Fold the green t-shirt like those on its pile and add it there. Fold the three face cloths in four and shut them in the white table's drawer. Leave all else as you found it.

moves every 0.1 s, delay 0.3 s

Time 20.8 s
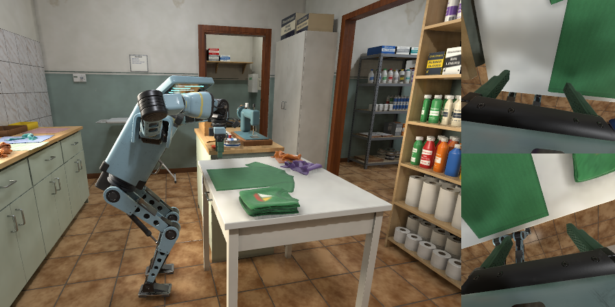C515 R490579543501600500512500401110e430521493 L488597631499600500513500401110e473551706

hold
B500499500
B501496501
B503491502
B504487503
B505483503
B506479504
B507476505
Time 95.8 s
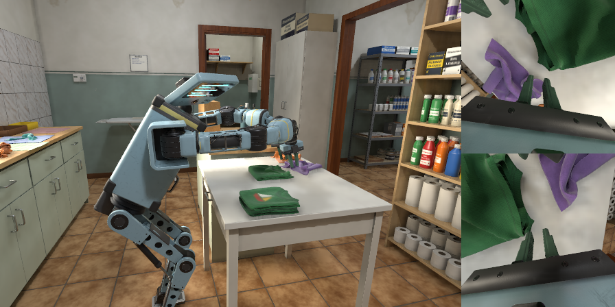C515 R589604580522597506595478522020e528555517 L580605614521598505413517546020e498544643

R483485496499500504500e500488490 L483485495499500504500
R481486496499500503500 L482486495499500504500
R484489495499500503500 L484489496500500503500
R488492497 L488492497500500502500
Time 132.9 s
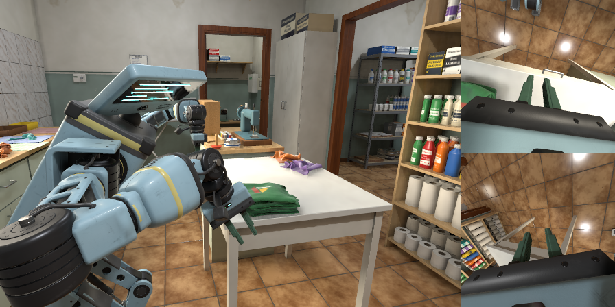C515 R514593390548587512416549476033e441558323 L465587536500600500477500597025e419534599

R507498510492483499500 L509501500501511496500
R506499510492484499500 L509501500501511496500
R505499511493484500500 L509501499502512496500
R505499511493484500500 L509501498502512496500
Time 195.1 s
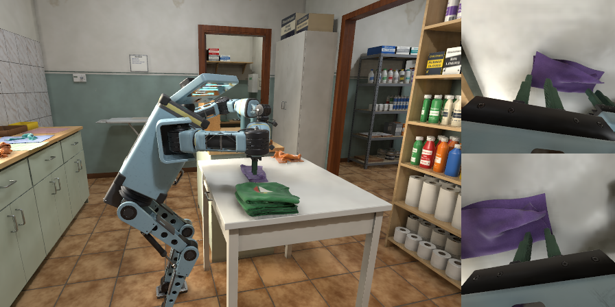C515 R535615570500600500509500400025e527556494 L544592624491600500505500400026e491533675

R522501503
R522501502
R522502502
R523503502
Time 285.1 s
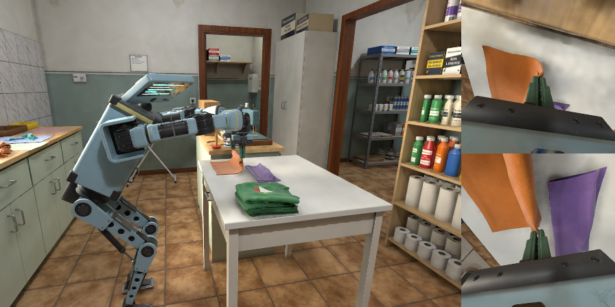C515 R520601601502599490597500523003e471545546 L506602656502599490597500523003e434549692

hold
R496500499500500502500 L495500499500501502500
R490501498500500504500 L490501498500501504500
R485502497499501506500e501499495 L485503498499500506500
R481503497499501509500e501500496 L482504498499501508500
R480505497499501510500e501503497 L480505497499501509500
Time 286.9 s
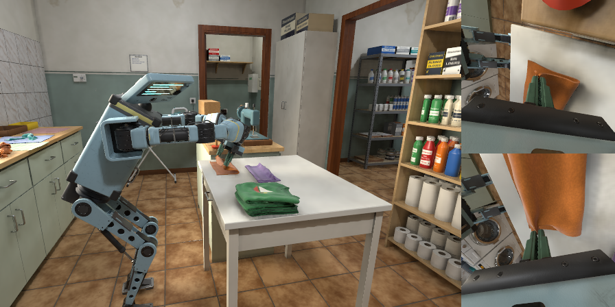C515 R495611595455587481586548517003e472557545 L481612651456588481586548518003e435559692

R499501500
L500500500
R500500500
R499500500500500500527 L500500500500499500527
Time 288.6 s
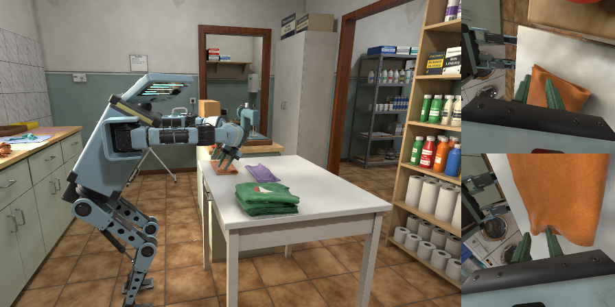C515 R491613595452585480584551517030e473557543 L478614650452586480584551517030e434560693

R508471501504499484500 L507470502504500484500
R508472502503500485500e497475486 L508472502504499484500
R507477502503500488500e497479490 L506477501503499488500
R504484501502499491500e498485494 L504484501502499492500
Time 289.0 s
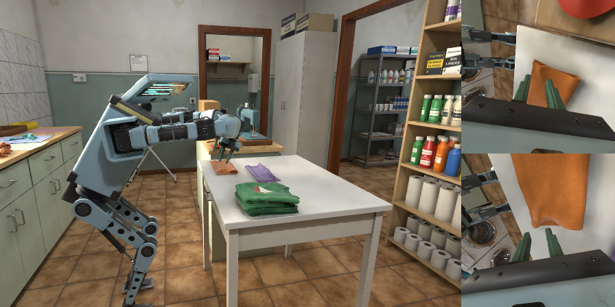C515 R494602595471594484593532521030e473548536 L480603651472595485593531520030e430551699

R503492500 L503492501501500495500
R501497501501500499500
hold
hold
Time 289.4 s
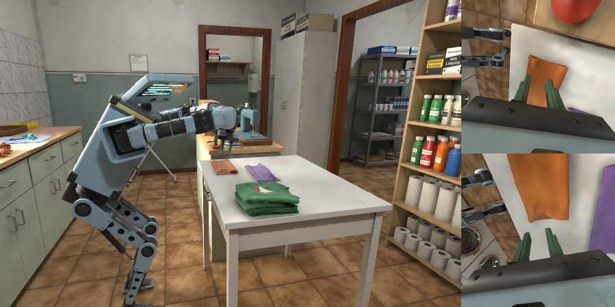C515 R496594596485598487596518522030e472541533 L482596651486598488596517522030e427545702

R498492497501500499497 L497491497501500499497
R495482494502500498500 L494482495502500498497
R491471491503500496500 L491471492503500497500
R489464490503500496500 L488464490503500496500
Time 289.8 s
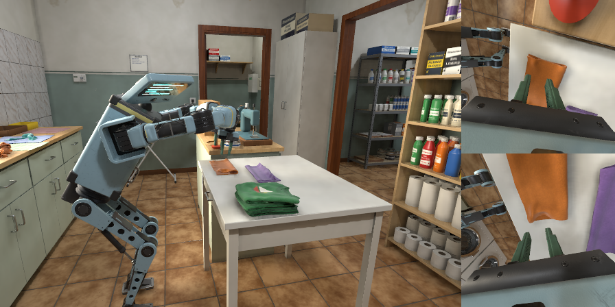C515 R496593596485598488596517522028e472540532 L482594651486598488596516522027e426545702

R488461489504500496500e492478479 L487461489504500496500
R489461489504500495500e490476479 L488461490504500496500
R489461489504500495500 L488461489504500496500
R489463489504500496500 L488462490504500496500
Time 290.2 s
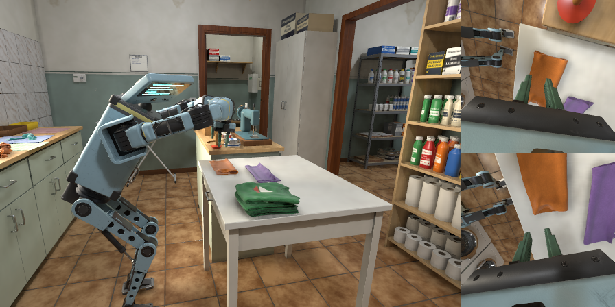C515 R491578591492599493597510523027e469532523 L478579647492599493597509523027e425537701

R491470491503501497500 L490470492503500496500e495478493
R494478494502500498500 L493479494502500497500
R497489497 L497489497
hold
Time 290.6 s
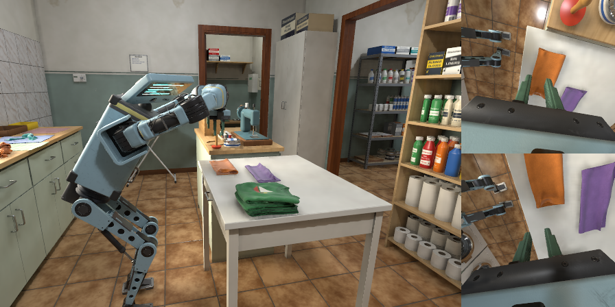C515 R487562587499600499597501522027e465525516 L473563643499600499597501523027e422527699

hold
R500500500
hold
B501501503
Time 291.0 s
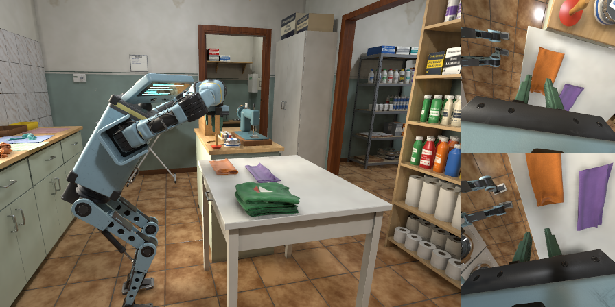C515 R486560586499600500597501523027e465524515 L472561642500600499597500523027e422525698

B501503509
B501505517
B501507523
B501508529
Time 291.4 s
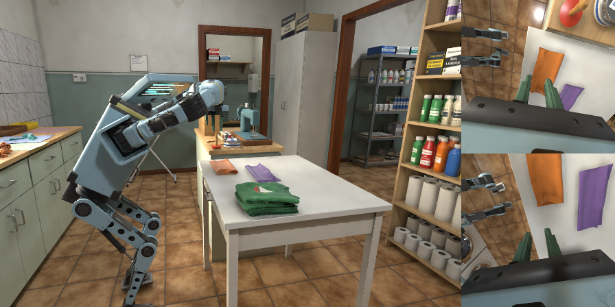C515 R486559588499600500597501524027e465524517 L472561644500600500597500524027e421525699

B502510536
B502512542
B502514547
B502515553
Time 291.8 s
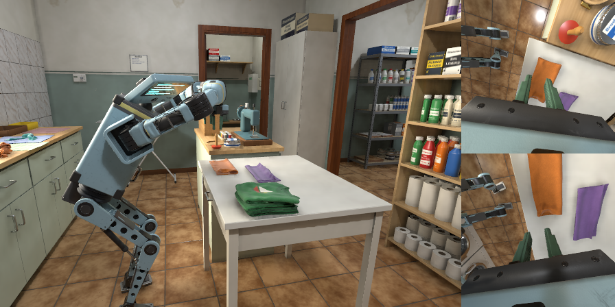C515 R485559603499600500595501533027e471524530 L466561657500600499595500533027e410525708

R499499501500500499500 B503517558
B503518562
R500500501 L500500501 B503519566
B503520571
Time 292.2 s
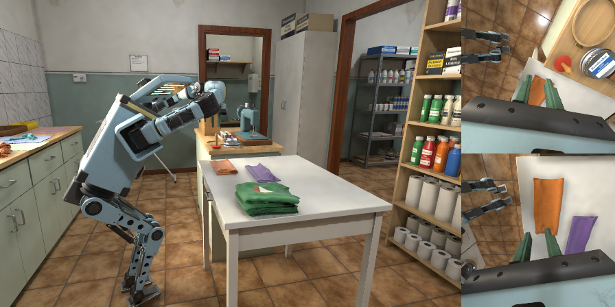C515 R480559630500600500588500547027e478524556 L452561680500600499588500547027e389525722

B503521574
B503522577
B503523579
B503524580
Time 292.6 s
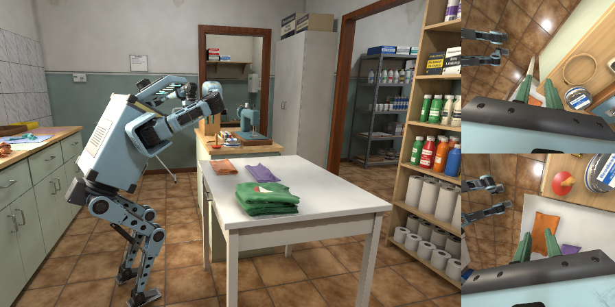C515 R467559664500600500576500565027e480523591 L429561708500600499576500565027e358525734

B503524582
B503524583
B503524583
B503524582
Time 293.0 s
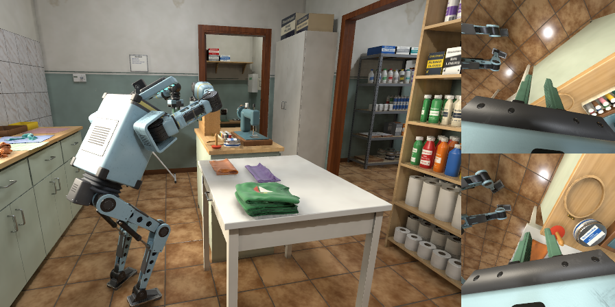C515 R442559699500600500557500582027e474523632 L395561732500600499557500582027e320525740

B503523581
B503523580
B503523578
B503522575
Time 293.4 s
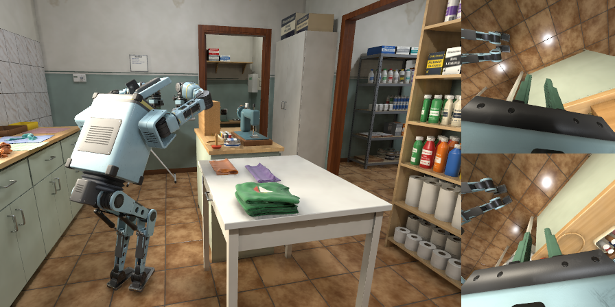C515 R409559728500600500535500594027e457523670 L355561747501600499535500594027e280525736

B503521572
L500500499500500501500 B503520569
B503518565
B502517560
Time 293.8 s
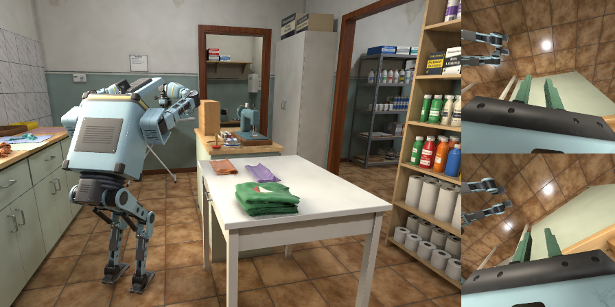C515 R373559746500600500512500599027e433523701 L316561752501600500512500599027e246525724

B502516555
B502515551
B502513545
B502511539
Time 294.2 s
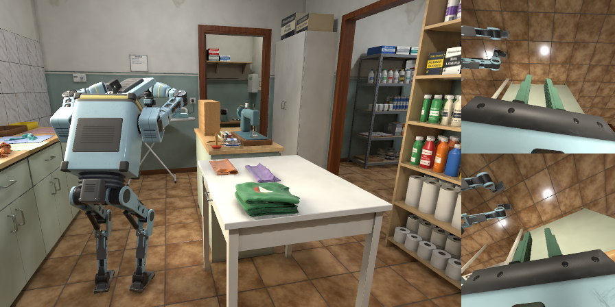C515 R342559753501600500493500600027e409523721 L285561749500600500493500600027e222525708

B502509533
B502508526
B501506520
B501504513
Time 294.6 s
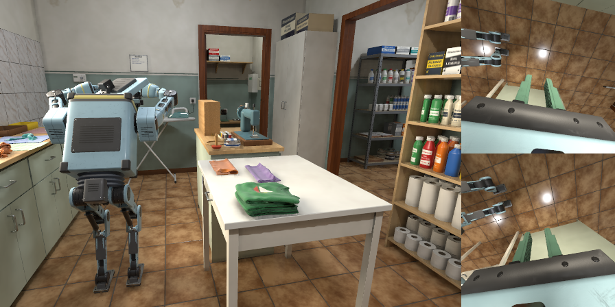C515 R321559755501600500481500598027e391523732 L265561744500600500481500598027e207525696

L501499500 B500502507
B501500504
B502499507
B505499513
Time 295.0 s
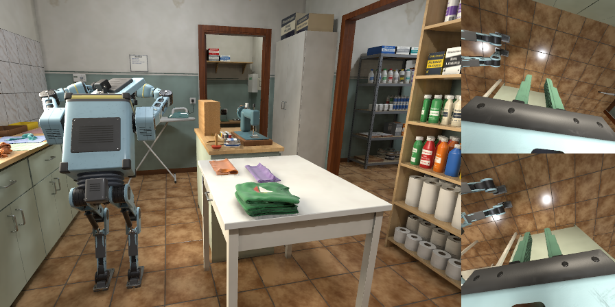C515 R313559756501600500476500597027e385523735 L257561741500600500476500597027e202525691

B507499520
B510499527
B512499534
B514499540
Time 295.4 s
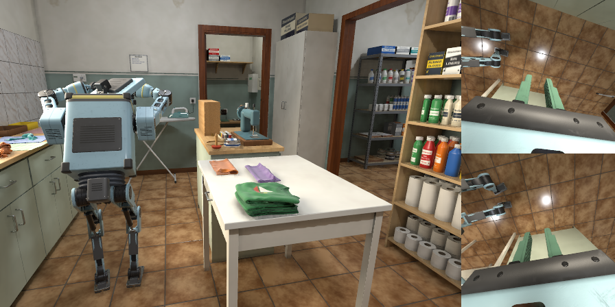C515 R309559757500600500473500596027e381523739 L253560741500600500473500596027e200524689

B516498546
B518498552
B520498557
B522498561
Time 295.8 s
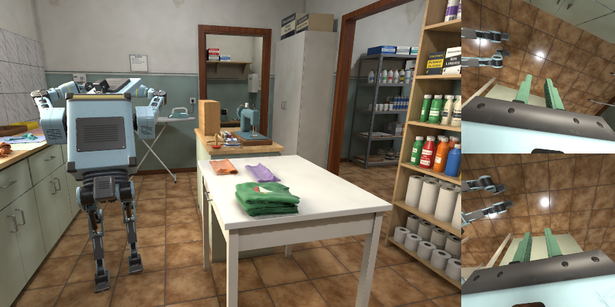C515 R292559762500600500461500592027e366523753 L239561739500600500461500592027e192524680

B523498566
B524498570
B526497573
B527497576
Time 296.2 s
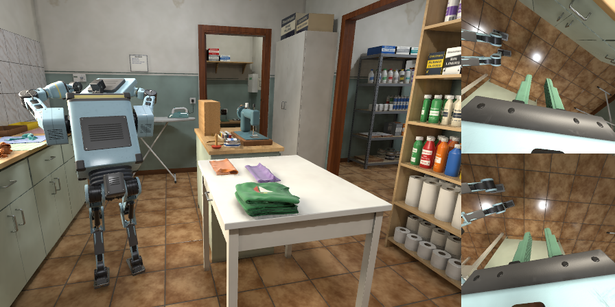C515 R265559765500600500445500583027e339523769 L218561732500600500445500583027e183524666

B528498579
B528498580
B528498581
B529498583
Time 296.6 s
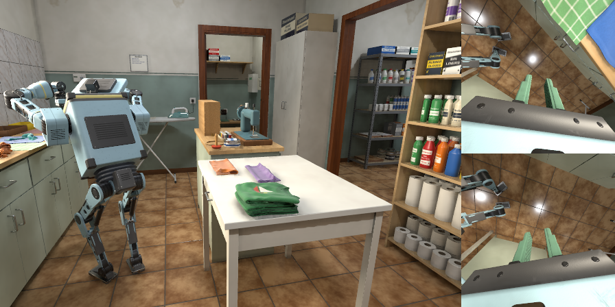C515 R232559761500600500427500568027e303523783 L193561719500600500427500568027e175524646

B529498583
B529498582
B529497581
B528497580
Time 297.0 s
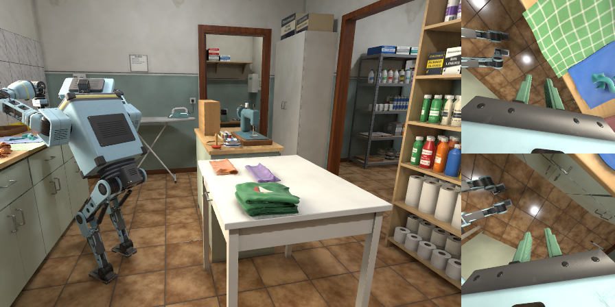C515 R198559749500600500412500547027e261523788 L171561698500600500412500547027e172524623

B527498578
B526498575
B525498571
B524498568
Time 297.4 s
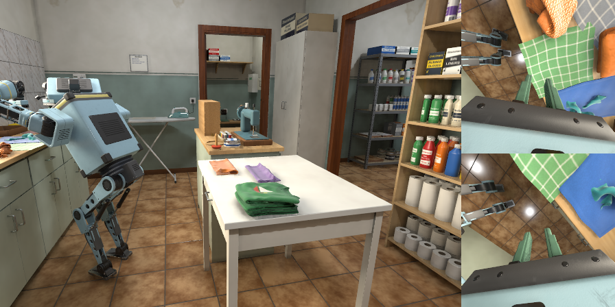C515 R169559729500600500403500524027e221523782 L156561673500600500403500524027e175524600

B522498564
B521498559
B519498554
B517498549
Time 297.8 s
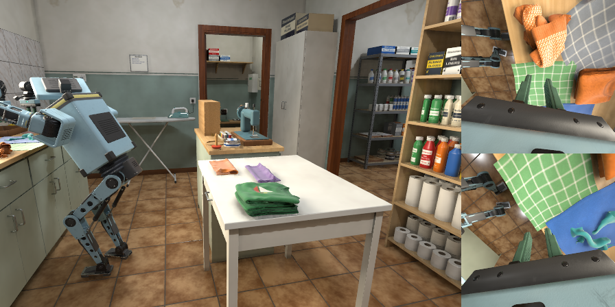C515 R149559706500600500400500503027e188523769 L147561649500600500400500503027e181524582

B515498544
B513498537
B511499531
B508499524
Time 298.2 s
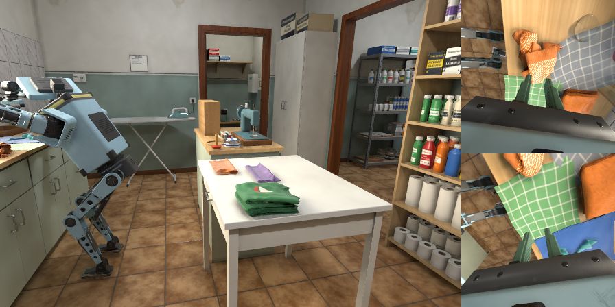C515 R137559688500600500401500488027e166523756 L145561631500600500401500488027e189524570

B506499518
B504499511
hold
hold
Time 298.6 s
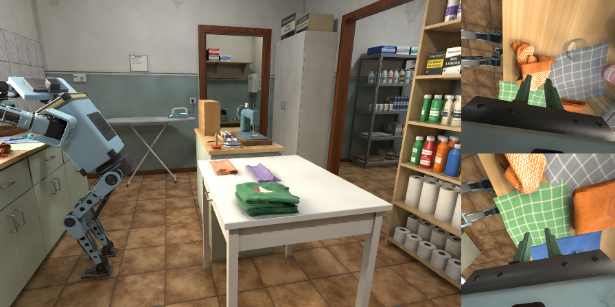C515 R133559677500600500402500480027e156523748 L145561621501600500402501480027e193524564

hold
hold
hold
B500500499
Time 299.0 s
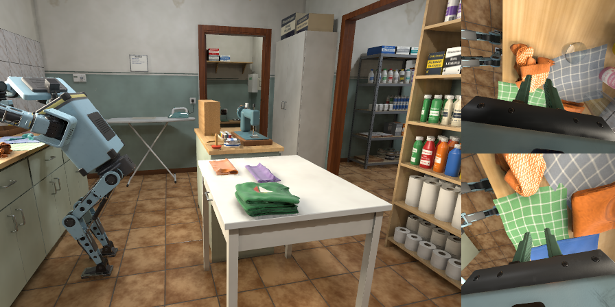C515 R132559677500600500402500479027e155523747 L145561621500600500402500479027e193524564

B500500494
B499500485
B498501474
B497502463
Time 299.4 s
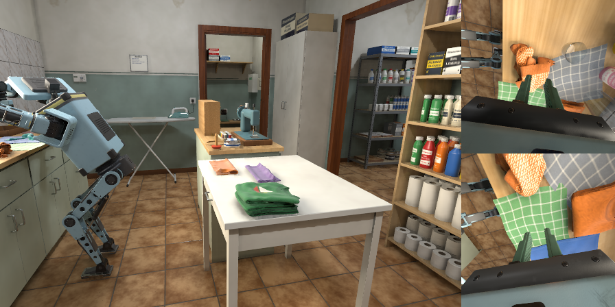C515 R132559678500600500402500480027e156523748 L144561621500600500402500480027e193524564

B496502454
B496502445
B496502438
B495502432
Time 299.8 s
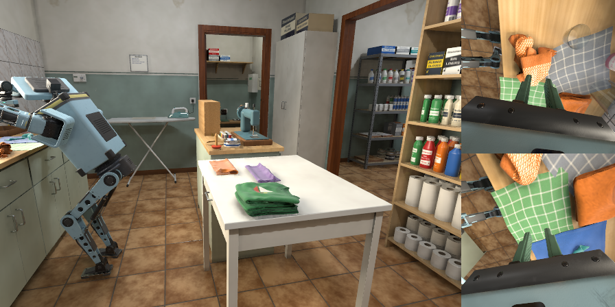C515 R135559691500600500400500491027e166523759 L141561634501600500400501491027e183524572

B495502428
B494503425
B494503423
B494503423
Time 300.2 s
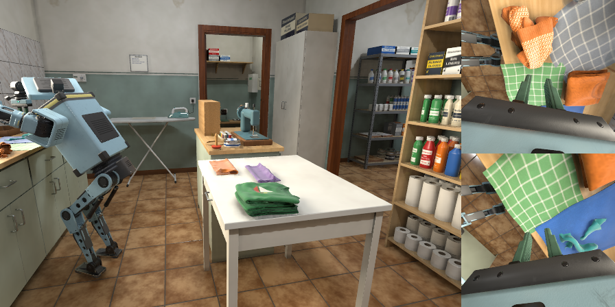C515 R143559716500600500401500511027e188523776 L137561659501600500401501511027e166524589

B495503425
B495503428
B495503433
B496502439
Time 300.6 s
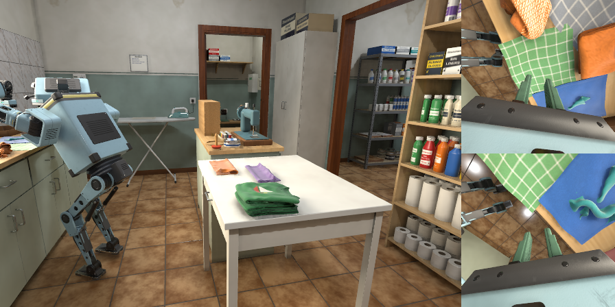C515 R159559741500600500406500534027e216523789 L140561687500600500406501534027e151524613

B496502446
B497501455
B498501465
B498501475
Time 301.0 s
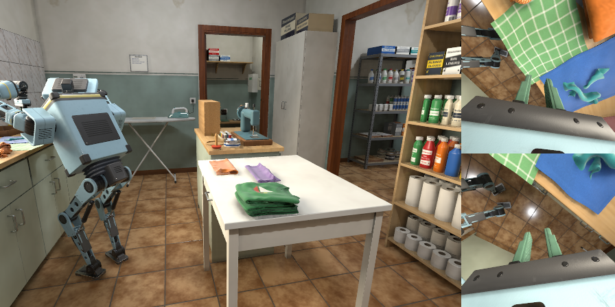C515 R176559759500600500414500552027e241523795 L147561709500600499414501552027e144524634

B499501486
hold
hold
hold
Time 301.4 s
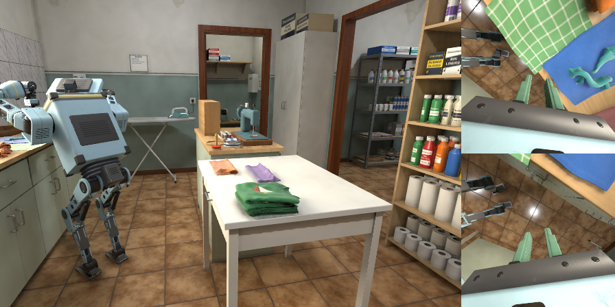C515 R185559765500600500419500559027e252523796 L151561718500600499419500558027e142524644

hold
hold
B499500498
B498499494
B497498489
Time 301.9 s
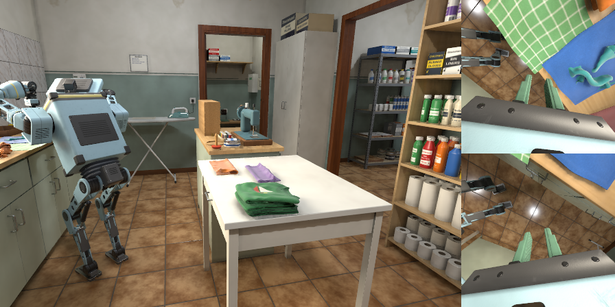C515 R184559765500600500419500558027e252523796 L151561718500600500419500558027e142524644

B495496485
B493495480
B492495475
B491494470
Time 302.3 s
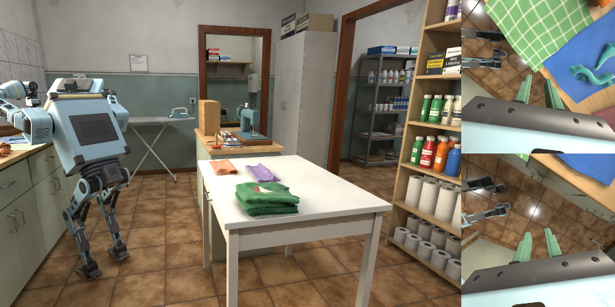C515 R188559767500600500420500560027e258523796 L153561721500600500420501560027e143524647

B489493466
B487492461
B486492457
B485491453
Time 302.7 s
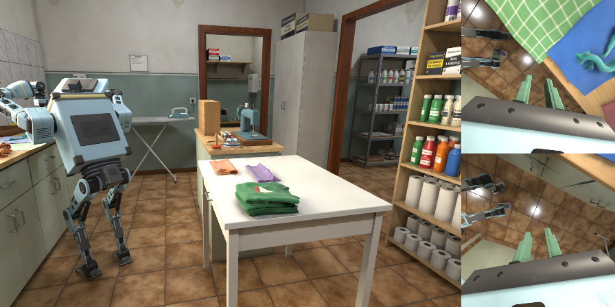C515 R201559773500600500425500567027e274523796 L163561730500600500425501567027e147524658

B483490449
B482489446
B481489442
B480488438
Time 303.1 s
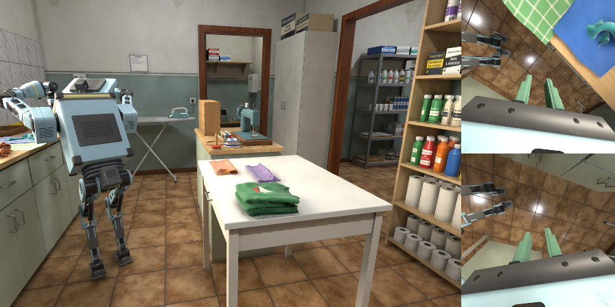C515 R223559780500600500435500576027e300523793 L180561743500600499435501576027e154524675

B478487435
B477487432
B476487429
B476486426
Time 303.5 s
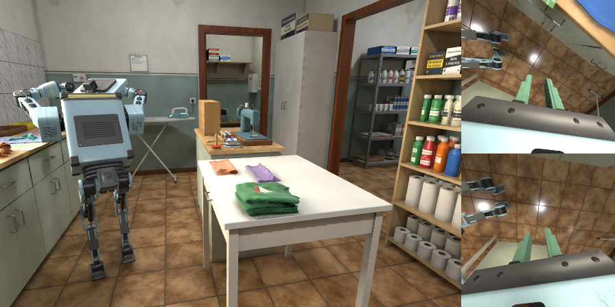C515 R255559786500600500450500587027e334523784 L205561757500600499450501587027e168524695

B475485424
B474485423
B473485421
B473485419
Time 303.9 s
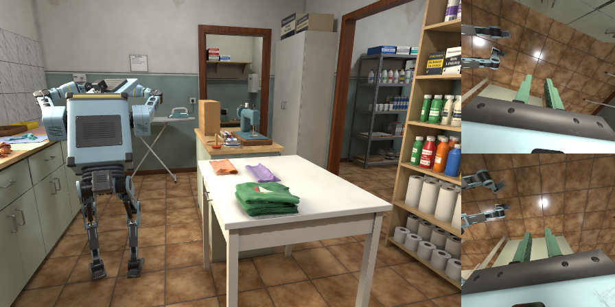C515 R293559784500600500471500596027e371523764 L238561767500600499471501596027e189524715

B473485417
B472485416
B472484415
B472484415
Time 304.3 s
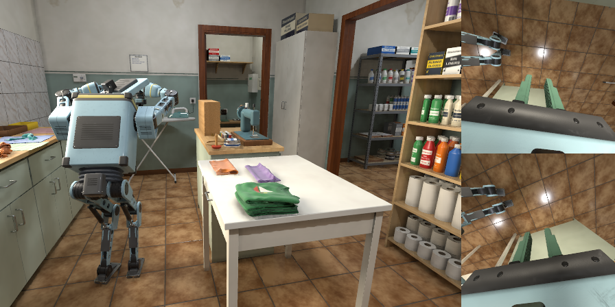C515 R335559772500600500495500600027e405523733 L277561769500600499495501600027e217524731

B472484415
B471484415
B471484415
B472484416
